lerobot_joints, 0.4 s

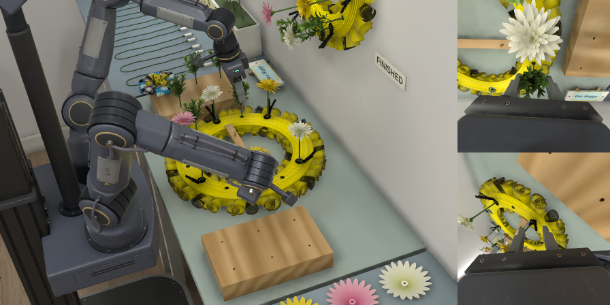R joints 40 11 15 106 23 64 -165, 409 -270 104, 19 64 -74, -74 -41 -54, 37. L joints -7 28 21 90 -34 68 35, 493 102 128, 14 -1 -99, 6 100 0, 50. Torso joints 454. Base. Camera 59 -1425 1136, 19 77 -61, 94 -31 -10
{"right_j1.pos": 40.2, "right_j2.pos": 11.3, "right_j3.pos": 15.2, "right_j4.pos": 106.1, "right_j5.pos": 22.9, "right_j6.pos": 63.5, "right_j7.pos": -165.3, "right_grip.pos": 33, "left_j1.pos": -7.2, "left_j2.pos": 28.2, "left_j3.pos": 20.7, "left_j4.pos": 90.3, "left_j5.pos": -33.5, "left_j6.pos": 67.9, "left_j7.pos": 35.2, "left_grip.pos": 45, "t1.pos": 454.3, "forward.pos": 0.0, "left.pos": 0.0, "turn_left.pos": 0.0}

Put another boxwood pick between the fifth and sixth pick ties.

{"right_j1.pos": 40.3, "right_j2.pos": 11.3, "right_j3.pos": 15.2, "right_j4.pos": 106.1, "right_j5.pos": 22.9, "right_j6.pos": 63.5, "right_j7.pos": -165.3, "right_grip.pos": 33, "left_j1.pos": -7.1, "left_j2.pos": 28.4, "left_j3.pos": 20.5, "left_j4.pos": 90.7, "left_j5.pos": -33.7, "left_j6.pos": 67.4, "left_j7.pos": 35.3, "left_grip.pos": 60, "t1.pos": 454.3, "forward.pos": 0.0, "left.pos": 0.0, "turn_left.pos": 0.0}
